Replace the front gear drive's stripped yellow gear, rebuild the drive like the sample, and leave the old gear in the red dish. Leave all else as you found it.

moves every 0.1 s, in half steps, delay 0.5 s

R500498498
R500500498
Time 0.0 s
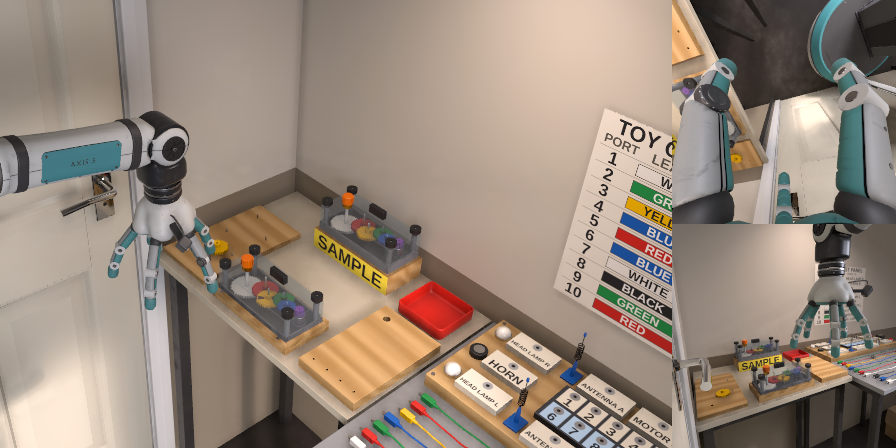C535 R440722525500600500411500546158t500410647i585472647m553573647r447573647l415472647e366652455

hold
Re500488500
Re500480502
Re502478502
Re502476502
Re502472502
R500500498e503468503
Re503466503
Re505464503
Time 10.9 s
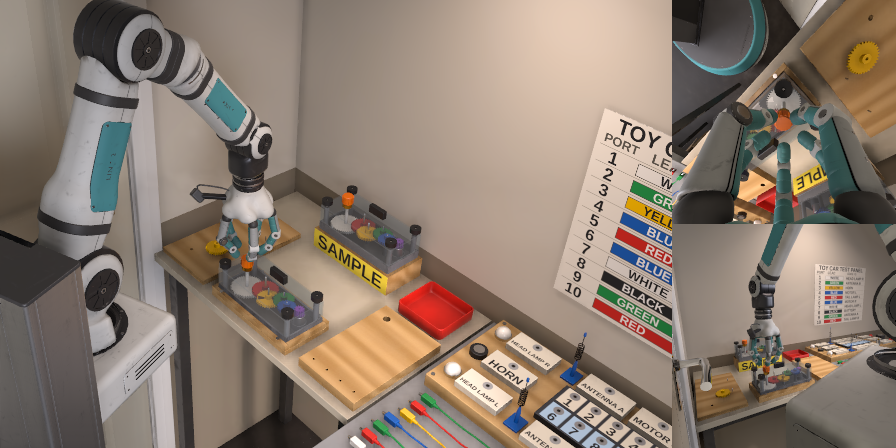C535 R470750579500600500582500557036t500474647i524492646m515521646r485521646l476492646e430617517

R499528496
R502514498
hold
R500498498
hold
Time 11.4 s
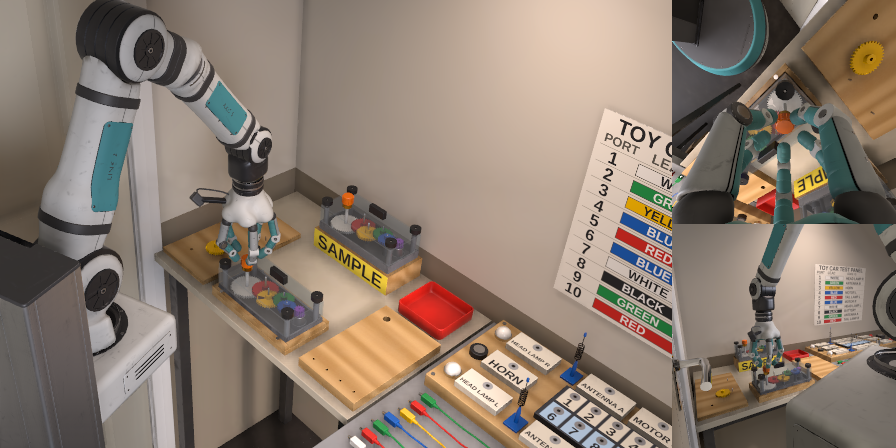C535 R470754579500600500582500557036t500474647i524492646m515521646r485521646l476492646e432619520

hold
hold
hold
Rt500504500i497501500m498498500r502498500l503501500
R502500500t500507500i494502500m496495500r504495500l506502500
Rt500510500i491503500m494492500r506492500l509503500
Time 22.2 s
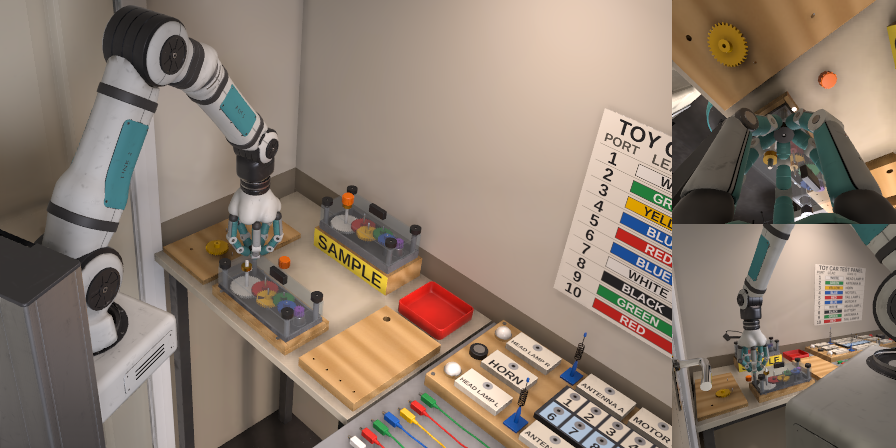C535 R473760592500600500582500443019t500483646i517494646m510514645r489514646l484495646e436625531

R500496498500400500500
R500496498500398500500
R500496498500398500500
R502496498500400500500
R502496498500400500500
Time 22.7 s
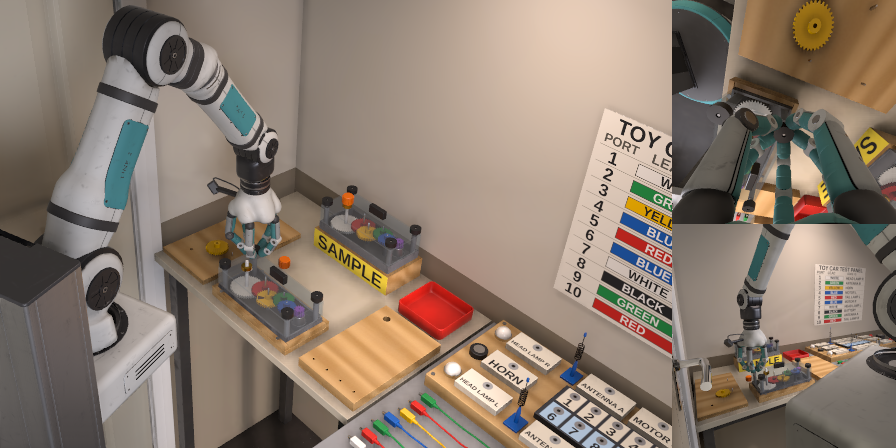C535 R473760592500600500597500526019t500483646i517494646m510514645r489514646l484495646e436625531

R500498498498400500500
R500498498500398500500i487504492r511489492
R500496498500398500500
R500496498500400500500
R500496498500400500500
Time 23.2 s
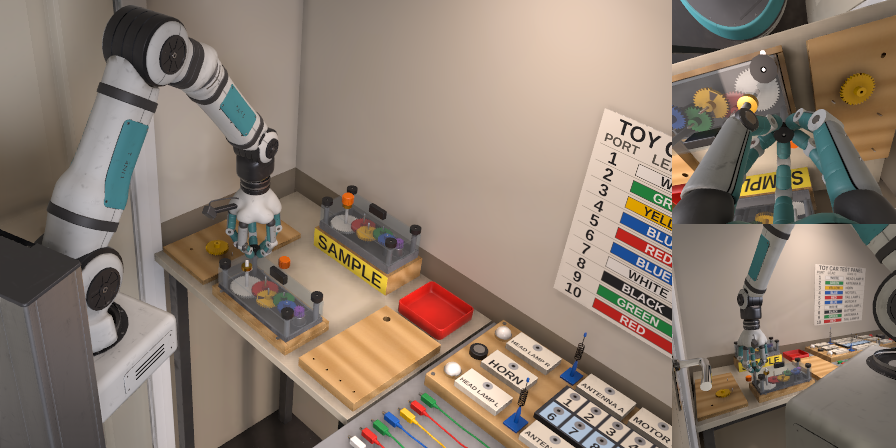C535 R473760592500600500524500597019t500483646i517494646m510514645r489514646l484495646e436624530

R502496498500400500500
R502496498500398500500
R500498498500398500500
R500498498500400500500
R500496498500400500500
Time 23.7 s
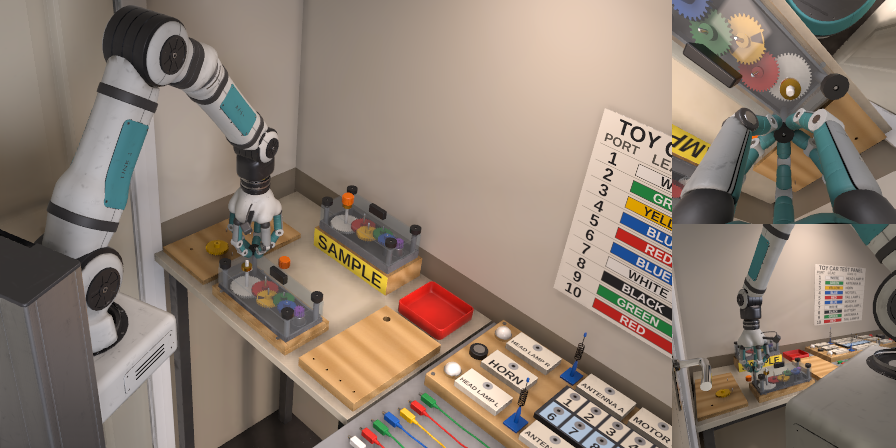C535 R473760592500600500434500575019t500483646i517494646m510514645r489514646l484495646e436625531

R500496498500398500500
R500496498500398500500
R502496498502410500500
R502496498502446500500
hold
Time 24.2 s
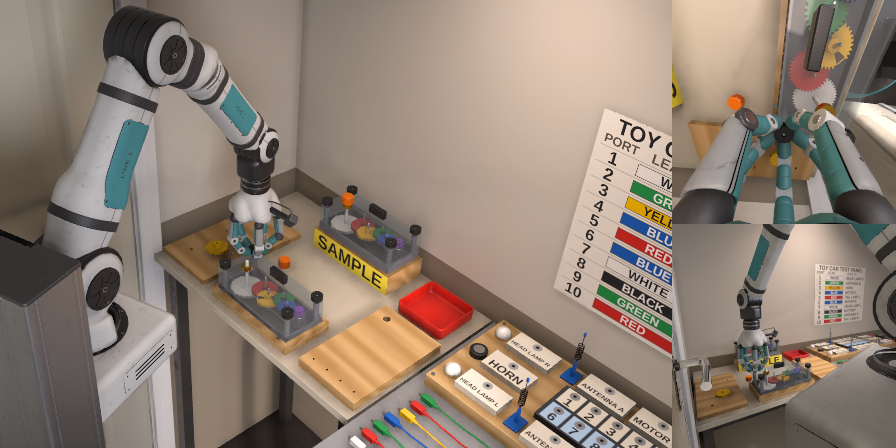C535 R473760592500600500400500498019t500483646i517494646m510514645r490514646l484495646e436625531

hold
Ri487505493m494492495r510490492l512503494
R500496498500502500500t500504498i494502497m497496498r505495497l506501497
R500496498500504500500t500499500i500499500m499500500r500499500l501500500
R502498498500506500500m500501500r500501500l499500500
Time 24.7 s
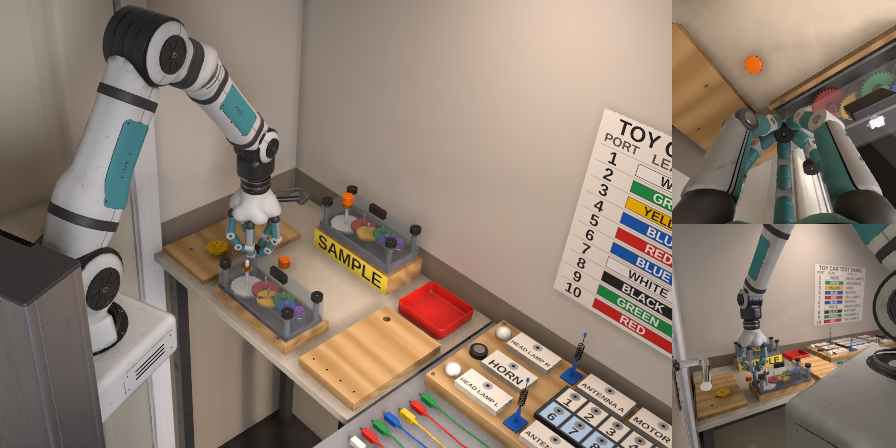C535 R473760592500600500433500426019t500483646i517494646m510514645r490514646l484495646e436624530

R502498498500516500500i500500499r500501500
R502498498500550500500t500500499i501500499m500501499r500501499l499500499
R500498498500584500500t500498499m501501499r499501499l499499499
R499498496500600500500t500496500i504499500m502503499r497503499l497498499
R499498496500604500500i503499500m502503499r498502500
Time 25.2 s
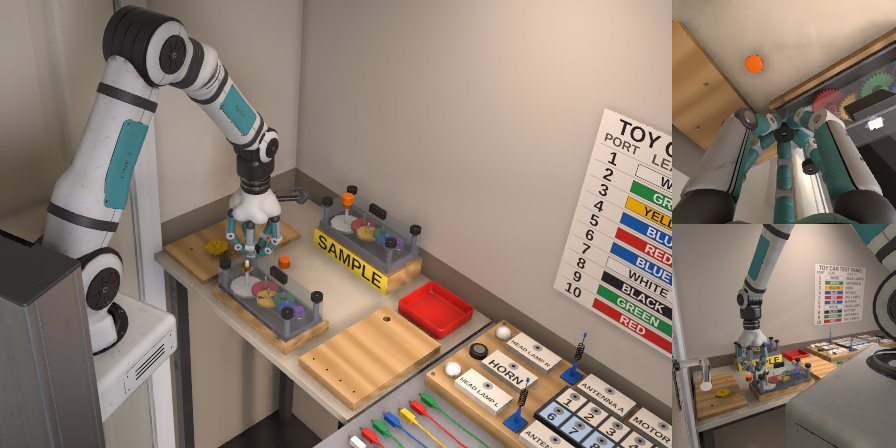C535 R473760592500600500431500427021t500481646i518494647m511515646r489515647l482495646e436625530

R500498498500604500500m501502500r498502500
R500498498500604500500t500499501i502500501m501502502r499501501l498499501
R502498498500604500500t500499501r499501501
R502498498500604500500r499501501
R500498498500604500500t500499500
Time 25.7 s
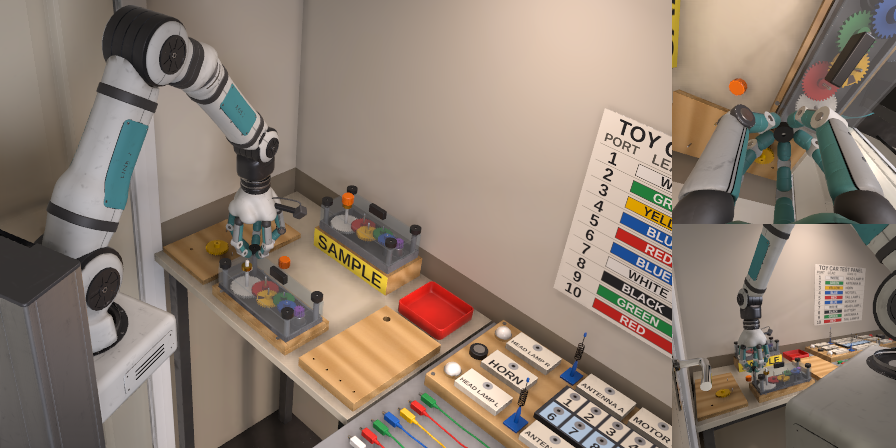C535 R473760592500600500401500484027t500478646i520493646m512517645r487517646l480494645e436624530

R500498498500604500500
R502498498500604500500
R502498498502604500500
R500498498502602500500
R500498498500602500500
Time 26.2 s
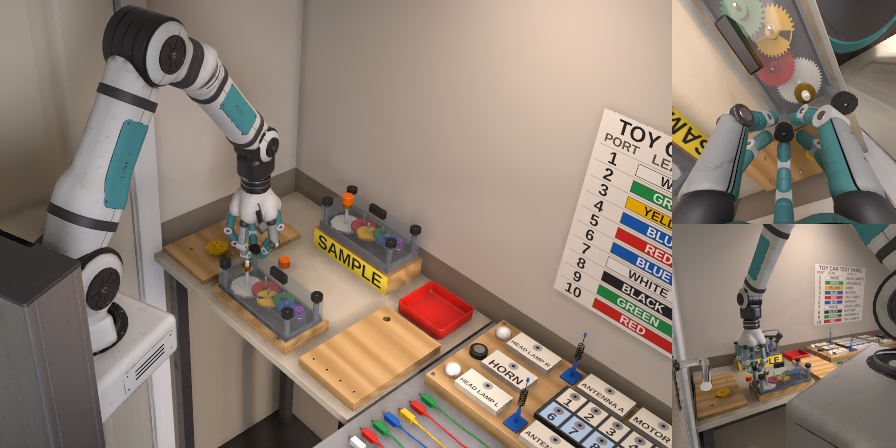C535 R473760592500600500441500581032t500476647i523493647m514519647r486519647l477493646e436624530

R500498498500604502500
R502498498500604500500
R502498498500604500500
R500498498500604500500
R500498498500604500500
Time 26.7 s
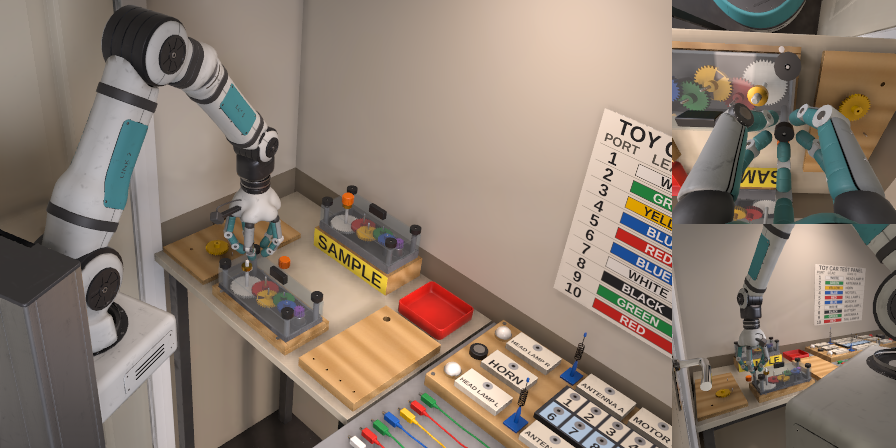C535 R473760592500600500525500597032t500476647i523493647m514519647r486519647l477493646e436624530

R500498498502604500500
R500498498502604500500
R501498496500604500500
R502498498500602500500
R500498498500602500500
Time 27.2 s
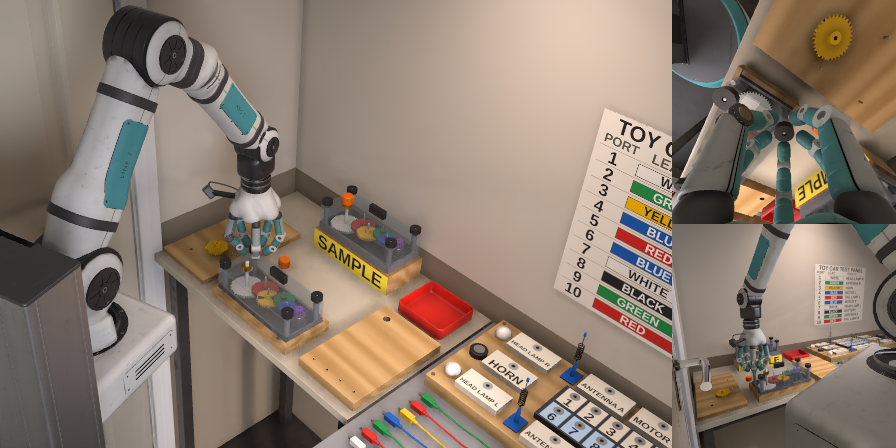C535 R473759592500600499598500521032t500476647i523493647m514519647r486519647l477493646e436625530

R500498498500604500500
R500498498500604500500
R502498498502604500500
R502498498502604500500
R500498498500604500500
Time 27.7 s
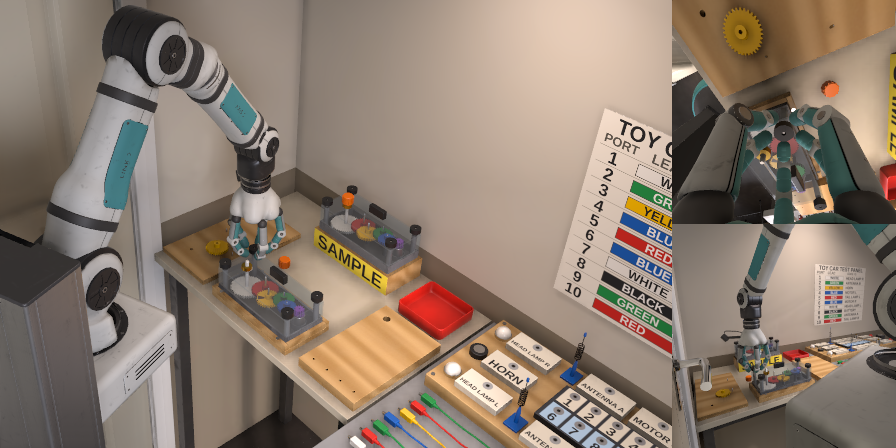C535 R473759592500600500571500430032t500476647i523493647m514519647r486519647l477493646e436624530

R500498498500576500500
R500498498500532500500
hold
R500500498500500500500
hold
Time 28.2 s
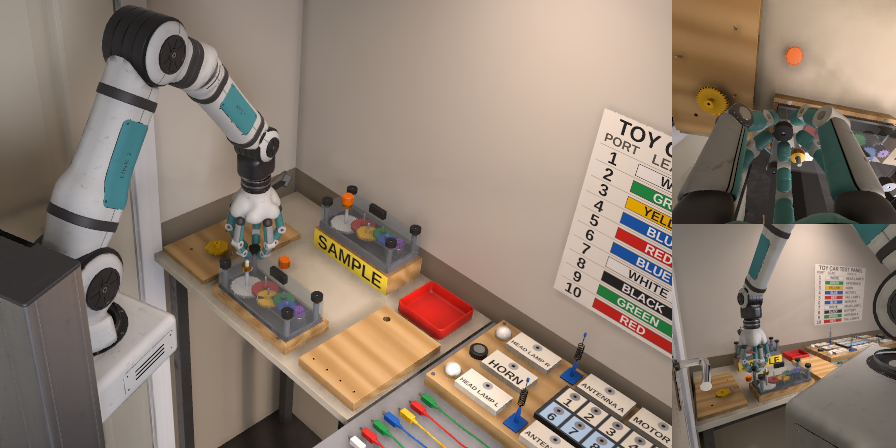C535 R473759592500600500490500401032t500476647i523493647m514519647r486519647l477493646e436624530

Rr501500500
Rt500504500i496501500m498497500r503497500l503501501
R502498498500498500500t500505500i495501500m497496500r503496500l504501501
R502500498500494500500t500505500m497496500r503495500l505501500
R500500498500492500500t500505500i495502500m497496500r503496500l506502500
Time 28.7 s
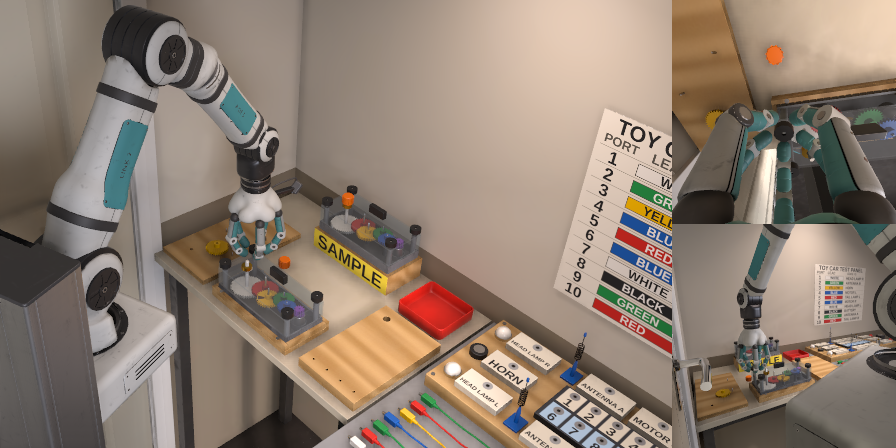C535 R473760592500600500466500406032t500476647i523493647m514519647r486519647l477493646e436624530

R500500498500488500500t500503499i495502498m497496498r503496498l505502498
R500500498500484500500t500506497i491503495m494492495r505492495l509503495
R501500496500460500500t500509495i487504492m492488492r508489492l513504492
R502498498500426500500i488503493l513505492
R500498498500406500500t500509495i488503493m492489492l513506492
R500498498500400500500i487503493m492488492r509490493l513507492
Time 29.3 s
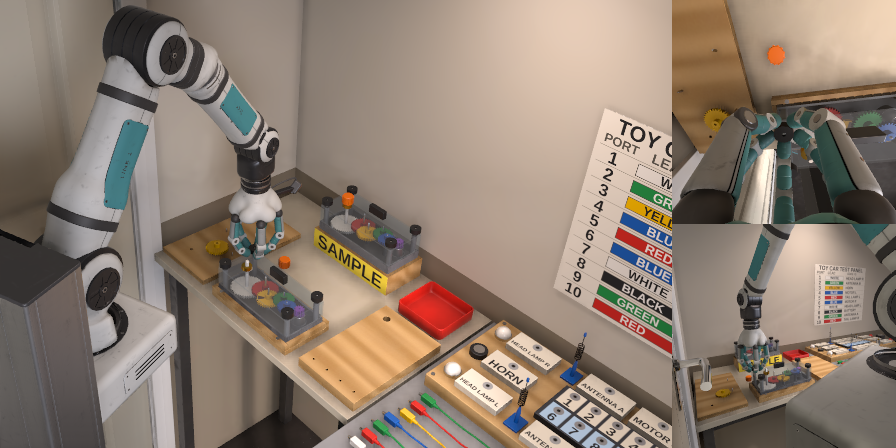C535 R473760592500600500471500404022t500481647i518494647m511516647r489515647l482494647e436625531

R500498498500400500500
R502498498500400502500
R502498498500398502500
R502498498500398500500
R500496498502400500500
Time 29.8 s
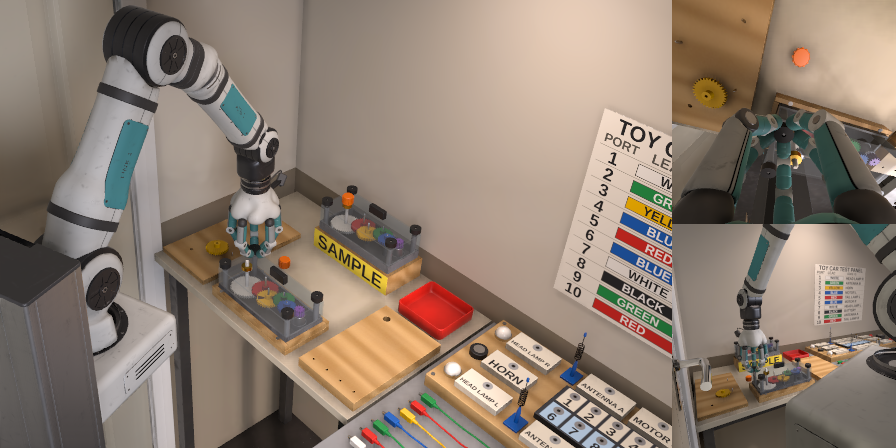C535 R473760592500600500530500405019t500483646i517495646m510514646r490514646l483494646e436625531

R500496498500400500500
R502498498500398500500
R502498498500398500500
R502496498500400500500i487502493m490489492
R500498498500400500500
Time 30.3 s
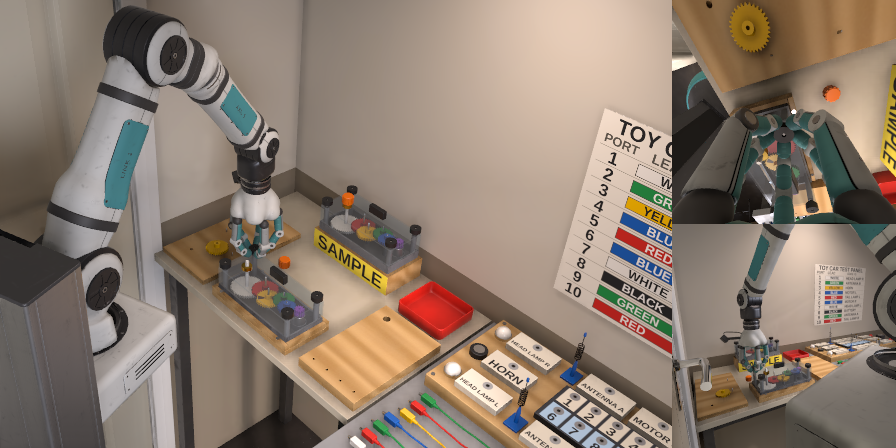C535 R473760592500600500592500462018t500483646i516495646m511514646r490514646l483494646e436625531

R500498498500400500500
R500496498500398500500
R500496498500398500500
R500498498500400500500
R502498498500400500500
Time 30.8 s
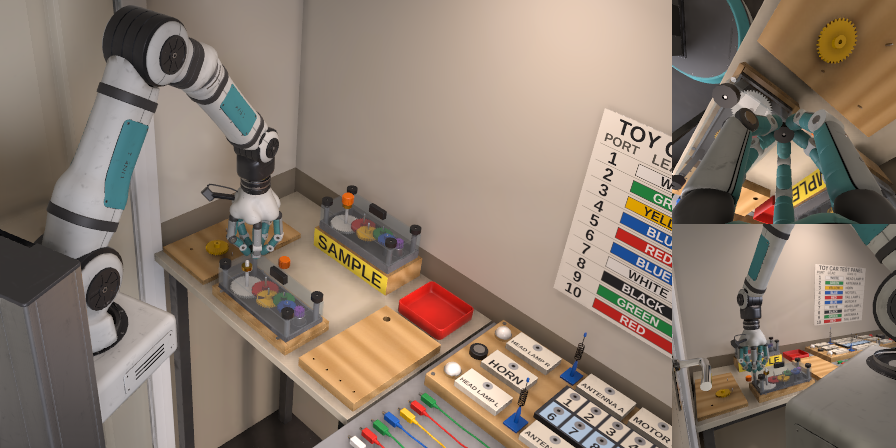C535 R473760592500600500584500554019t500483646i516495646m511514646r490514646l483494646e436625531

R502496498500400500500
R500496498500398500500
R500496498500398500500
R500496498500400500500t500509495m491489492l513508492
R502496498500400500500
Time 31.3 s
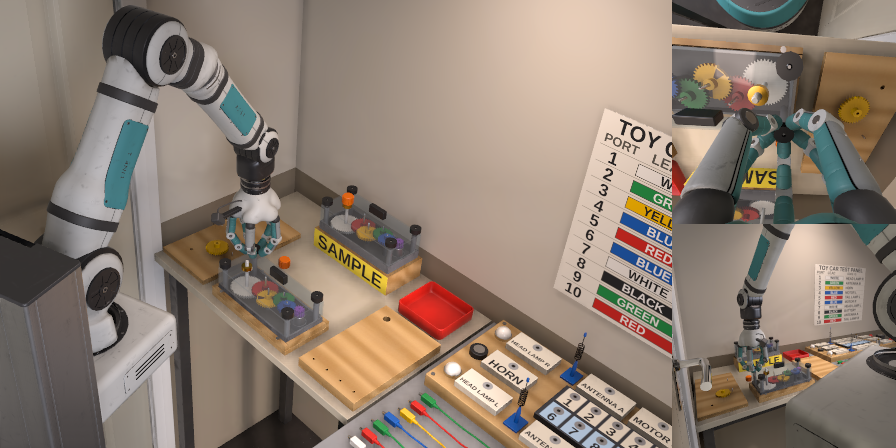C535 R473760592500600500494500600018t500483646i516495646m510514646r490514646l483494646e436625530

R502498498500398500500
R500498498500398500500
R500496498500400500500
R500496498500400500500
R500496498502400500500
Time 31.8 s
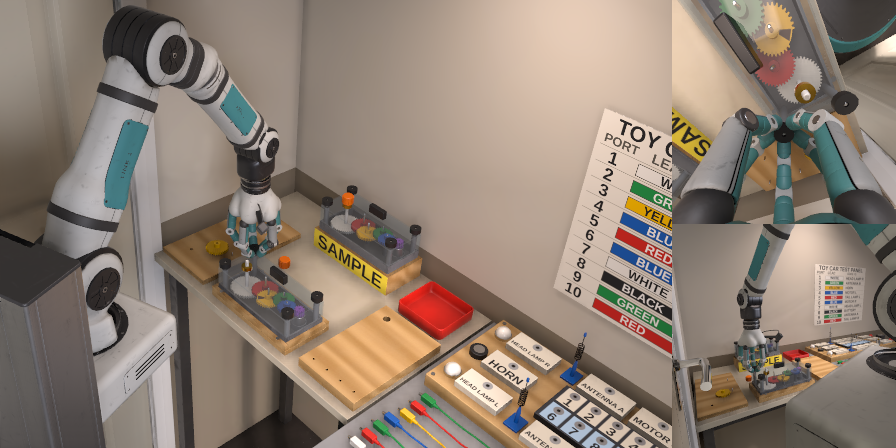C535 R473760592500600500414500552019t500483646i516495646m510514646r490514646l483494646e436625530

R500496498502400500500
R502496498500430500500
R502498498500470500500
hold
hold
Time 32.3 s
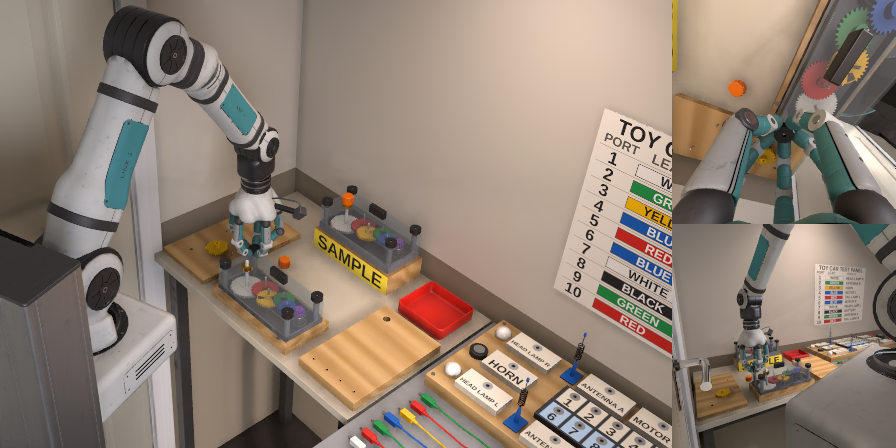C535 R473760592500600500409500459019t500483646i516495646m511514646r490514646l483495646e436625530

R499496496500504500500t500508496i488502494m491490493r507490494l512506493
R499496496500506500500t500504498i495501497m496495497r503496497l505503497
R500496498500506500500t500499500i500501500m500501500r499500500l499500500
R500498498500514500500i501500500
R500498498500550500500m500501500r499500500
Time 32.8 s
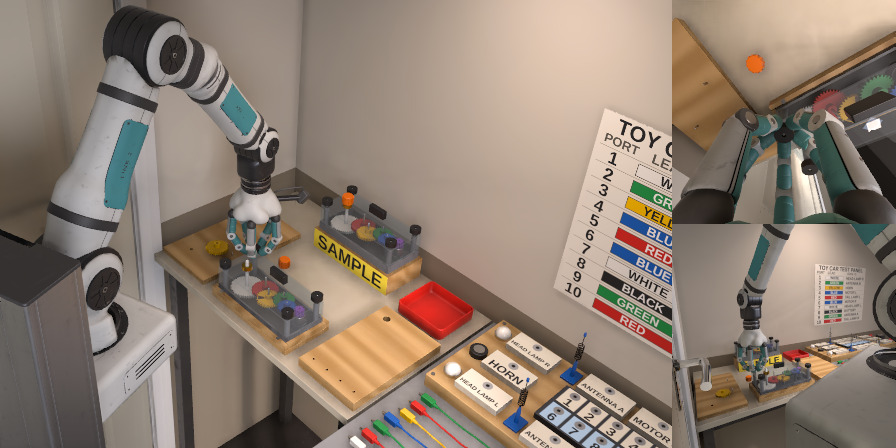C535 R473760592500600500434500425019t500483646i516495646m511514646r490514646l483495646e436625530

R500498498500586500500t500499500i501500500r500501500l499500500
R500498498500600500500t500498500i502500500m501501500r499501500l498499500
R502498498500604500500t500496499i504499499m502503499r497503499l496499499
R502498498500604500500i504499499l497499499
R500498498500604500500t500498500i503499500m502502500r498503500l497499500
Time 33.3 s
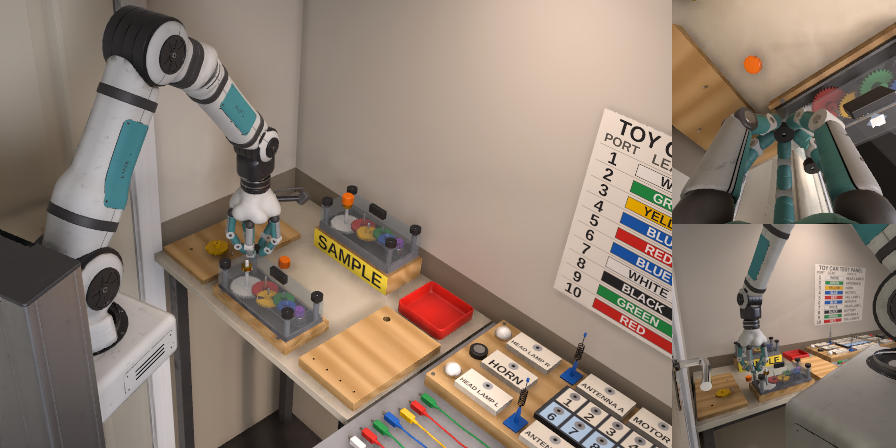C535 R473760592500600500428500430022t500481646i518494646m512516647r489515646l482494647e436624530

R500498498500604500500t500499501m501502501
R500498498500604500500t500499501r499501501
R502498498500604500500
R502498498500602500500
R500498498500602500500
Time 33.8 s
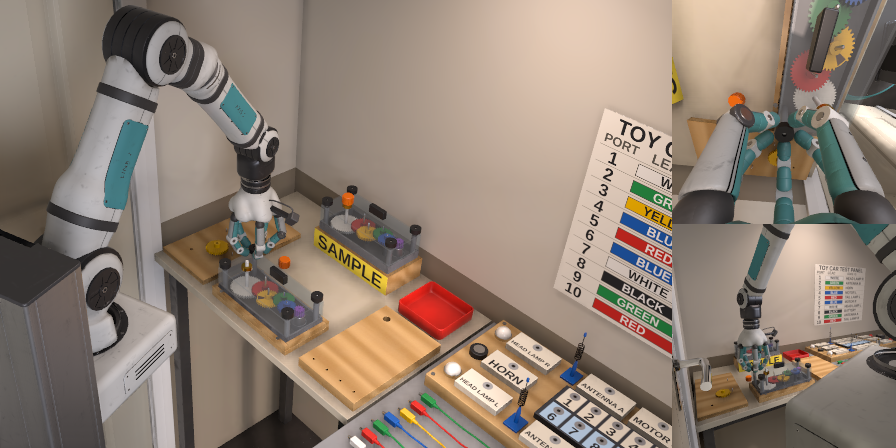C535 R473760592500600500401500514028t500477646i521493645m513518646r487518646l479494646e436624530

R500498498500604500500
R500498498500604500500
R502498498500604500500
R502498498502604500500
R500498498502604500500
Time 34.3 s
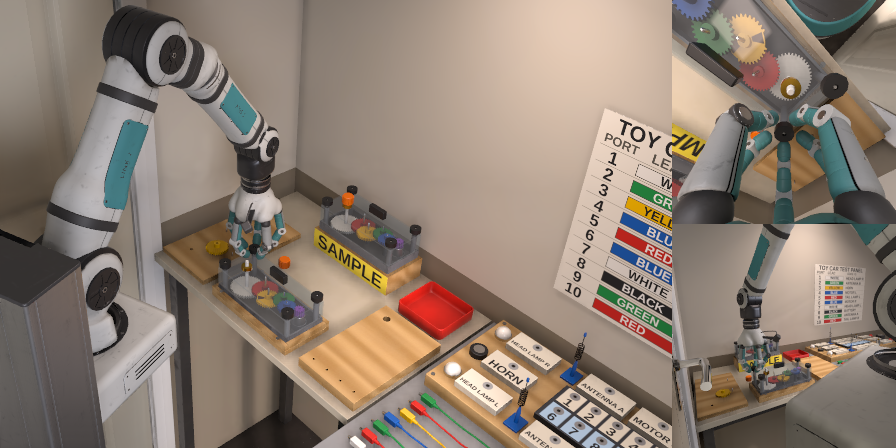C535 R473759592500600500467500594032t500476646i523493646m514520647r486519647l477493646e436624530

R499498496500604500500
R500498498500604500500
R502498498500604500500
R502498498500602500500
R500498498500602500500
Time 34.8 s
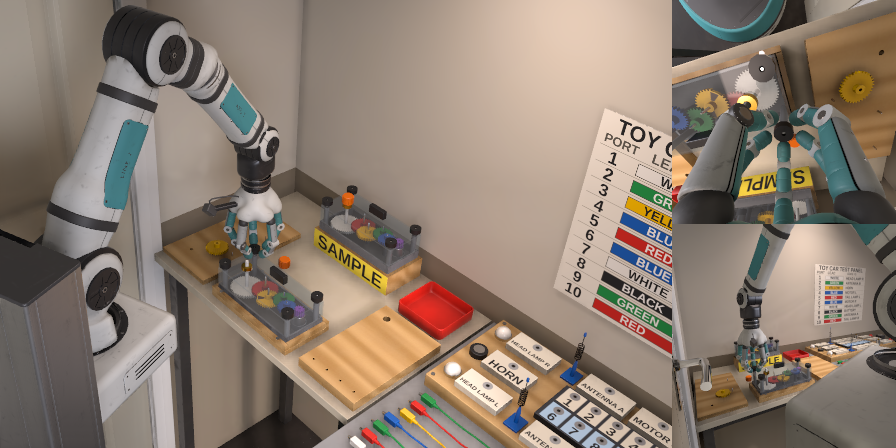C535 R473759592500600500561500579032t500476646i523493646m514520647r486519647l477493646e436624530

R500498498500604500500
R500498498502604500500
R502498498502604500500
R501498496500604500500
R500498498500604500500
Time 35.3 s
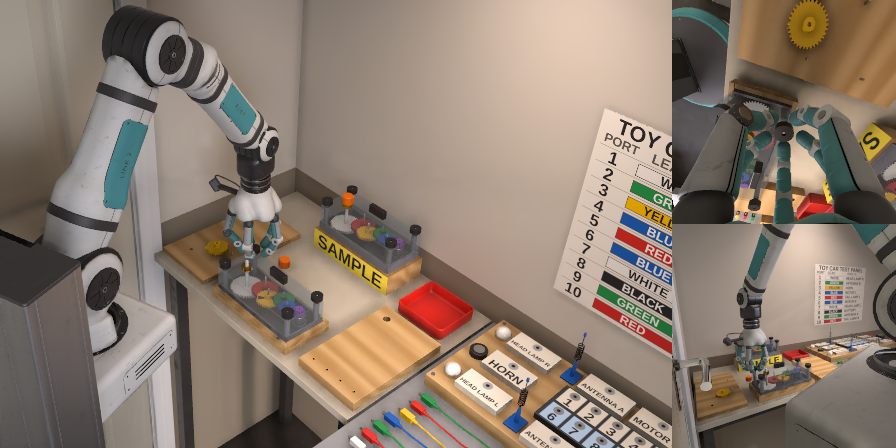C535 R473759592500600500600500502032t500476646i523493646m514520647r486519647l477493646e436624530

R500498498500604500500
R500498498500604500500
R500498498500602500500
R500498498500576500500
R502498498500534500500
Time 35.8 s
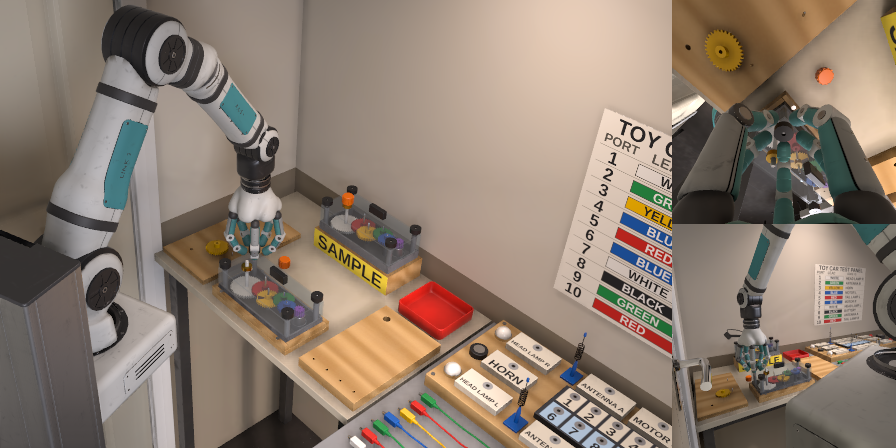C535 R473759592500600500547500412032t500476646i523493646m514520647r486519647l477493646e436624530

hold
hold
Ri501500501m500499500
R500500498502498500500t500504500i498501501m498497500r502497500l503500501
R500500498502496500500t500505500i496501500m497496500r503496500l504501500
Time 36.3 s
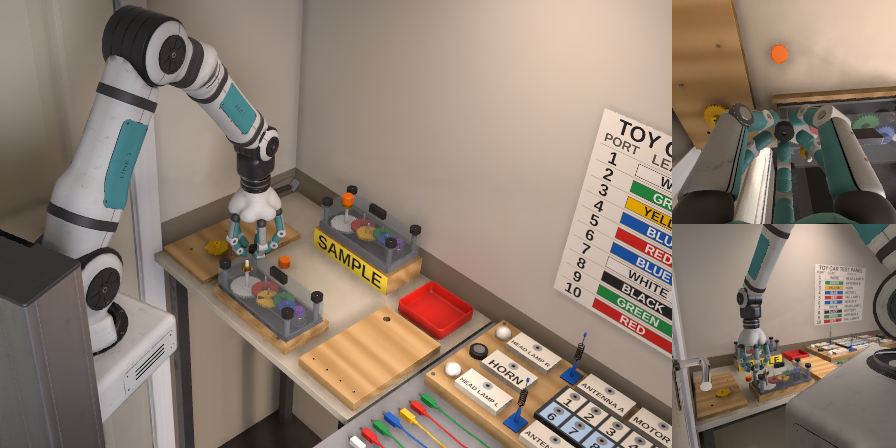C535 R473759592500600500466500406032t500476646i523493646m514520647r486519647l477493646e436624530

R500500498500494500500t500505500i495501500m497496500r503496500l504501500
R500500498500490500500t500505500i494501500m497496500r503496500l505502500
R500500498500486500500t500502500i497501500m499498500r501498500l502501500
R500500498500478500500t500504498i495502497m496494497r504495497l505502498
R500500498500448500500t500507495i490503493m493490493r507491493l509503494
R500500498500416500500t500510494i487504492m491486491r510488491l513504492
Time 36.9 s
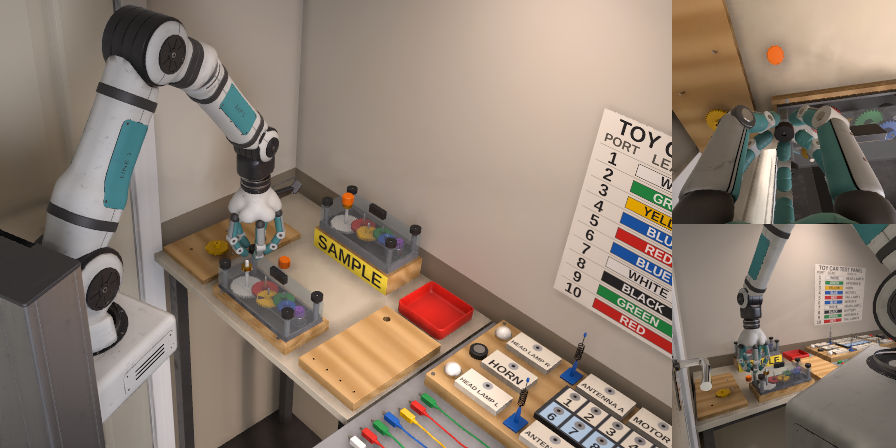C535 R473759592500600500467500405025t500480647i521493647m512517647r488517647l480493647e436624530

R502498498500402500500m492487491r509489492l511504493
R502498498500398500500m493487492r508490493
R502498500500398500500l510505494
R500496498500400502500
R500496498500400502500
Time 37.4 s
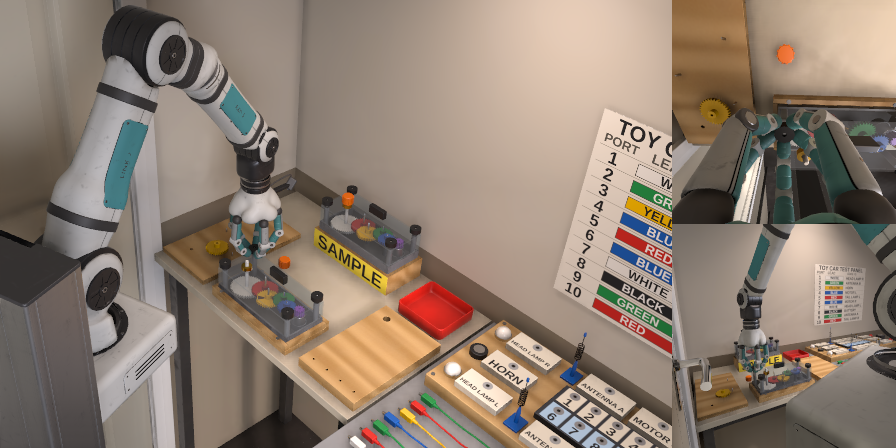C535 R473760592500600500491500400020t500482646i517495646m510515647r489514646l483494646e436624530

R500498498500400500500
R500498498502398500500
R500496498500398500500
R500496498500400500500i489503494m494486492
R500498498500400500500
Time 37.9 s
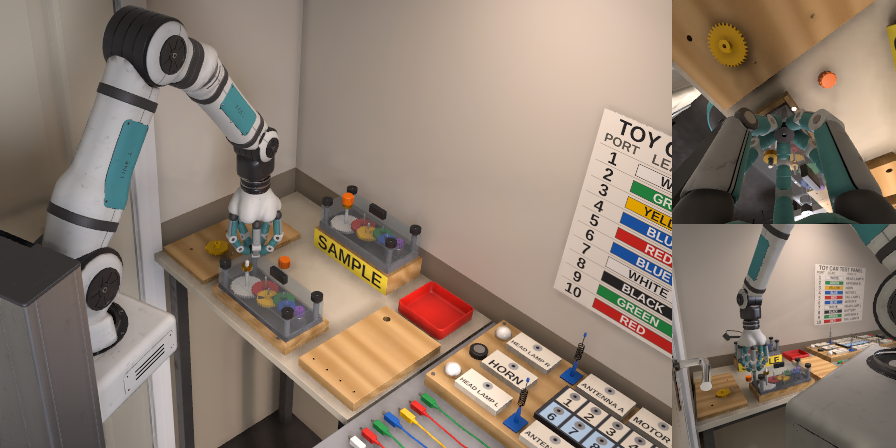C535 R473760592500600500582500443019t500482646i517495645m510515646r489514646l484494645e436625531

R500498498500398500500
R500496498500398500500
R500496498500400500500
R500498498500400500500
R500496498500400500500
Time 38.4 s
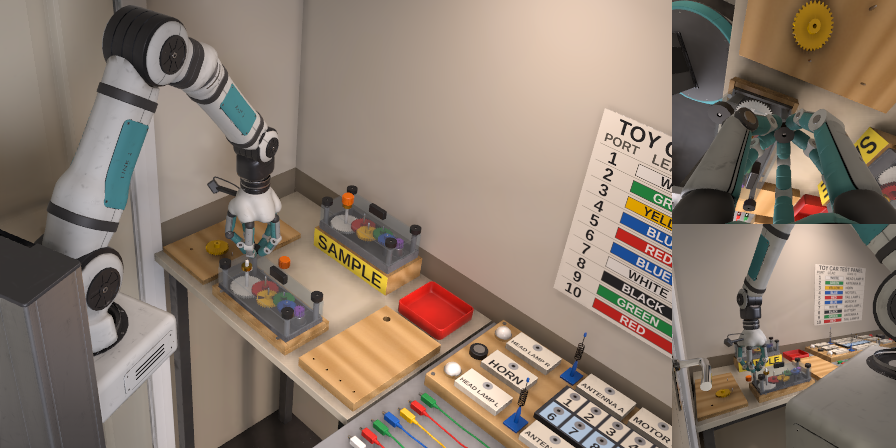C535 R473760592500600500594500535019t500482646i517495645m510515646r490514646l484494645e436624530

R500496498500398500500i489502494m495486492l509505495
R500498498500398500500
R500498498500400500500
R500496498500400500500
R500496498500398500500
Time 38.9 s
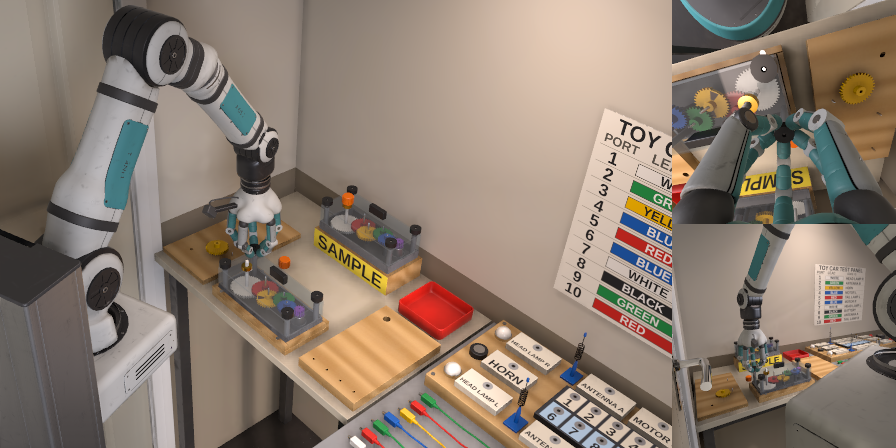C535 R473760592500600500524500597019t500482646i517494645m510515646r490514646l484494645e436624530

R500496498500398500500
R500496498500400500500
R500496498500400500500
R500498498500400500500
R502496498500398500500t500510494i489504494m493486491
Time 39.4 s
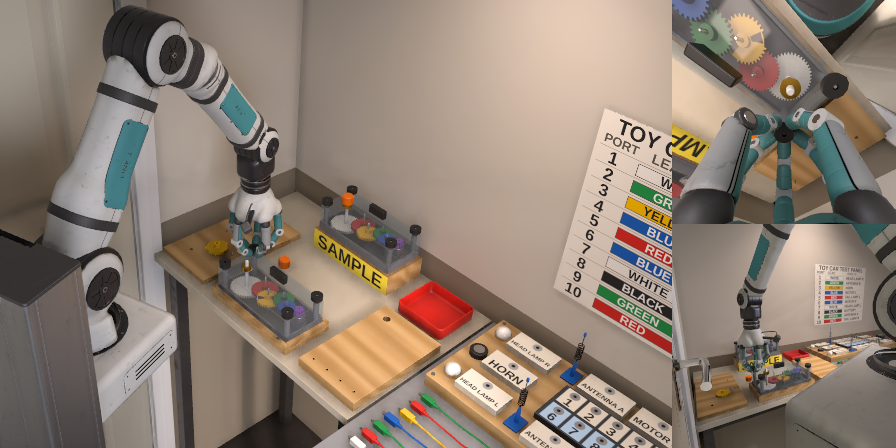C535 R473760592500600500434500575019t500482646i516494646m511514646r490514646l484495645e436624530

R502496498502398500500
R502496498502400500500
R500496498500410500500
R500498498500446500500
R500498498500482500500
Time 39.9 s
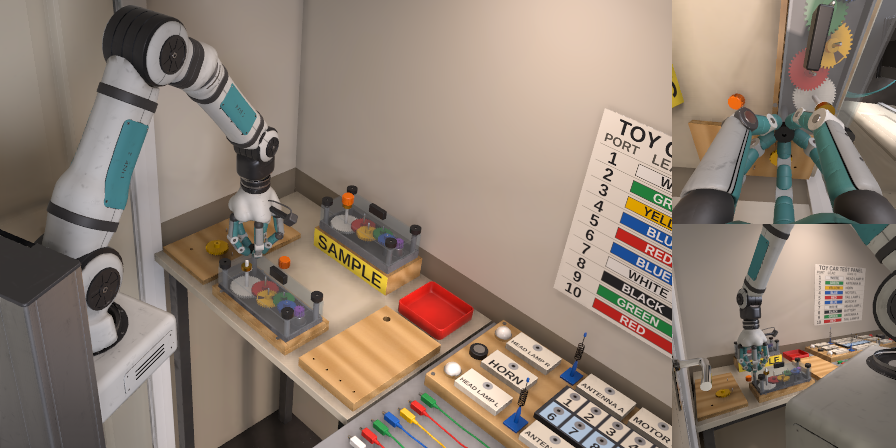C535 R473760592500600499401500489019t500482646i516493646m511514646r490514645l484495645e436625531

hold
Rr507490494l509503495
Rt500507496i493503496m495490494r505493495l507502496
R502496498500502500500t500502499i498501499m499497499r501498499l502501499
R502496498500504500500t500499500i501500500m500501500r500501500l499500500
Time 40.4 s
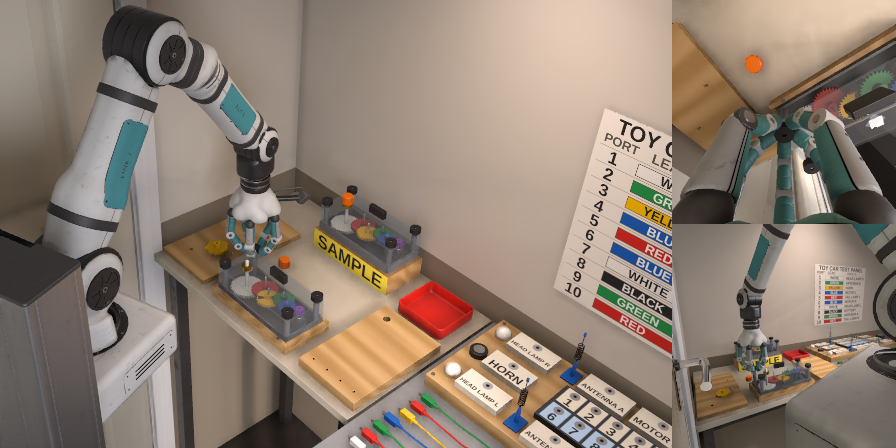C535 R473760592500600500433500426019t500482646i517494646m511514646r490514645l484495645e436625530

R502496498500508500500r500501500
R499498496502518500500t500499500m500500499r500501500l499500500
R499498496502552500500i501500500m501500500r499500500
R502498498500588500500t500497500i503499500m502502500r498502500l497499500
R502498498500602500500
R500498498500604500500t500499500l497499500
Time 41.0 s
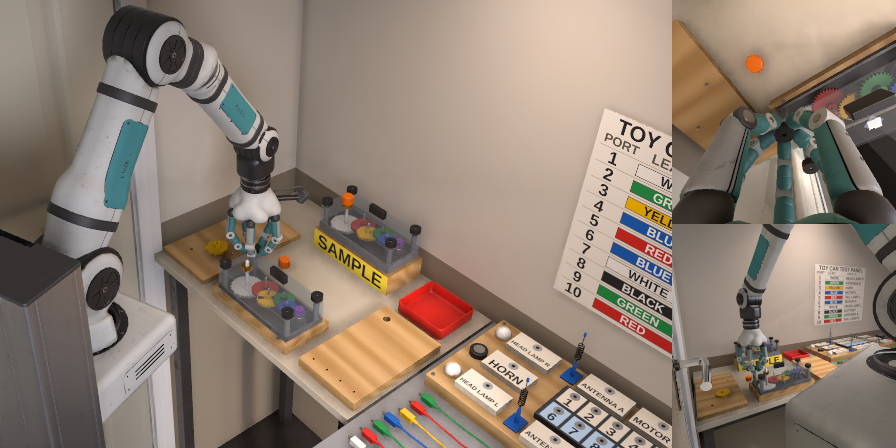C535 R473759592500600500431500428023t500480646i518493646m511516647r489516646l482494646e436624530

R500498498500604500500t500499500m501502500r499501500l498499500
R500498498500604500500i502500500m501502500r498502500
R500498498500604500500t500498500m501502500l499499500
R500498498500604500500l499499501
R502498498500602500500i501500501
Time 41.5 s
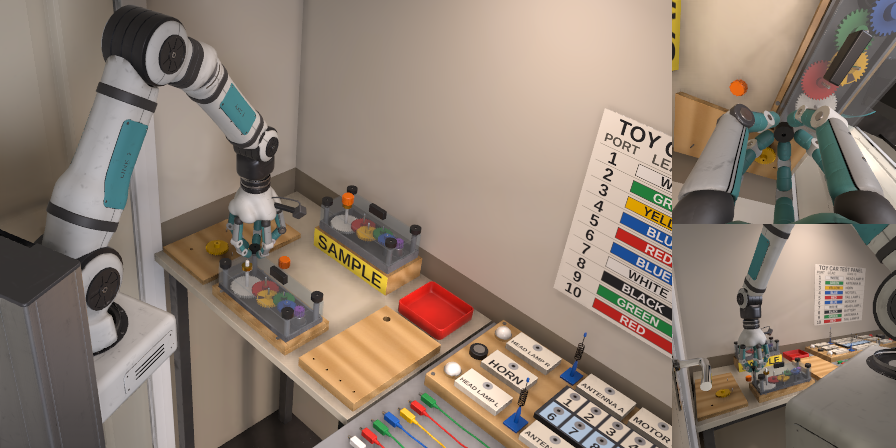C535 R473759592500600500400500496028t500477646i521492646m513517646r488517646l479494646e436624530

R502498498500602500500t500500501l499500501
R502498498502604500500
R500498498502604500500
R500498498500604500500
R500498498500604500500
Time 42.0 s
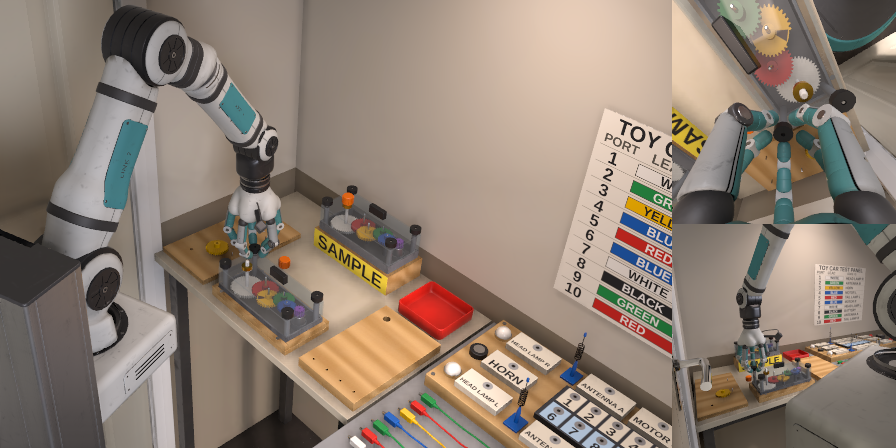C535 R473759592500600499435501576032t500476646i522492646m514519646r486519646l478492646e436624530

R502500498500604500500
R502498498500604502500
R500498498502604500500
R500498498502604500500
R499498496500602500500
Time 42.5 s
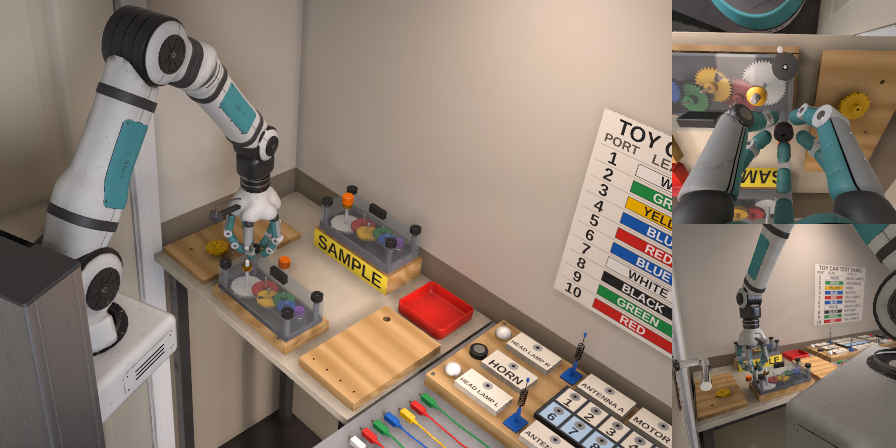C535 R473759592500600499528500596032t500476647i523492647m514519646r486519646l477492647e436624530

R502498498500602500500
R500498498500604500500
R500498498500604500500
R500498498500604500500
R502498498502604500500
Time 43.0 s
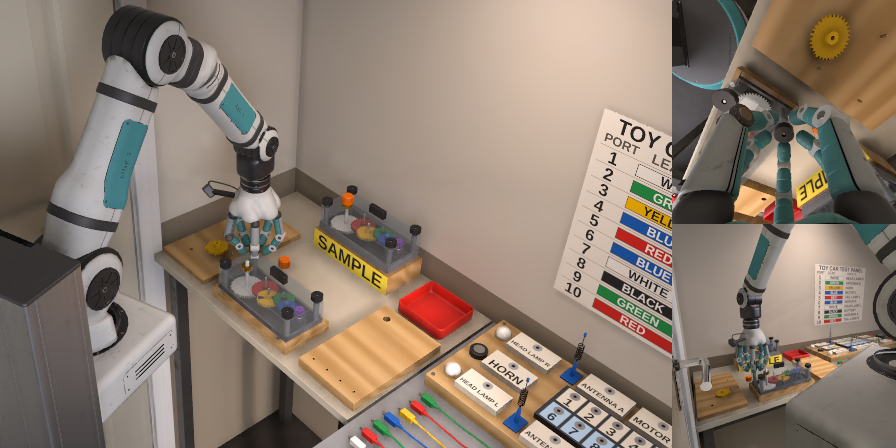C535 R473759592500600500596500529032t500476647i523492647m514519646r486519646l477492647e436624530

R502498498502604500500
R500498498500604500500
R500498498500604500500
R500498498500604500500
R499498496500602500500
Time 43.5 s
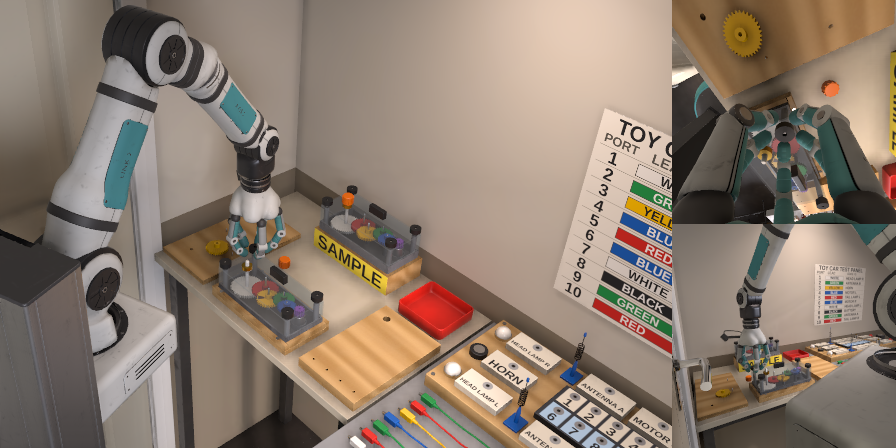C535 R473759592500600500570500428032t500476647i523492647m514519646r486519646l477492647e436624530

R502498498500572500500
R502498498
R500498498500506500500
hold
hold
